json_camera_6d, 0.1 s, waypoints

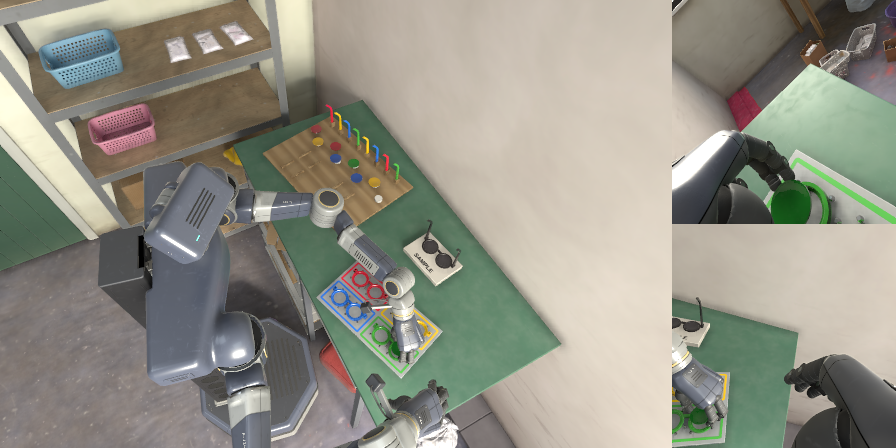R 161 372 913, -10 19 98, 95 -28 15, 96, tips 15 -12 123, 21 106 124, 4 106 125, -13 107 122, -28 104 102. L 187 365 1234, 0 56 83, -30 -79 53, 41, tips 15 -18 124, 24 -74 125, 6 -74 125, -10 -40 63, -21 -39 57. Base. Camera 1274, 0 -55 -83
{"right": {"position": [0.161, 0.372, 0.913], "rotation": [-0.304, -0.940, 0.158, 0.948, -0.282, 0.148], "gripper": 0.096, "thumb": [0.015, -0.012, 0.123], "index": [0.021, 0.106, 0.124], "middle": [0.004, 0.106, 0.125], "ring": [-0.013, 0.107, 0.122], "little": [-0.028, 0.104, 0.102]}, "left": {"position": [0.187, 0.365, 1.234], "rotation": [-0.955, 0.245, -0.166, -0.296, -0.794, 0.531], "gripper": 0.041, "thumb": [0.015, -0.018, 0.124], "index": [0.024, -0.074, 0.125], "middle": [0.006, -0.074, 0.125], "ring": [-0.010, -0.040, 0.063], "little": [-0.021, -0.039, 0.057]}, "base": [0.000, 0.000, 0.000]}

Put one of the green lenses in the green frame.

{"right": {"position": [0.161, 0.371, 0.913], "rotation": [-0.304, -0.939, 0.162, 0.948, -0.282, 0.149], "gripper": 0.096, "thumb": [0.015, -0.012, 0.123], "index": [0.021, 0.106, 0.124], "middle": [0.004, 0.106, 0.125], "ring": [-0.013, 0.107, 0.122], "little": [-0.028, 0.104, 0.102]}, "left": {"position": [0.186, 0.372, 1.244], "rotation": [-0.955, 0.245, -0.166, -0.296, -0.794, 0.531], "gripper": 0.027, "thumb": [0.015, -0.020, 0.124], "index": [0.024, -0.072, 0.125], "middle": [0.006, -0.073, 0.125], "ring": [-0.010, -0.040, 0.063], "little": [-0.021, -0.039, 0.058]}, "base": [0.000, 0.000, 0.000]}
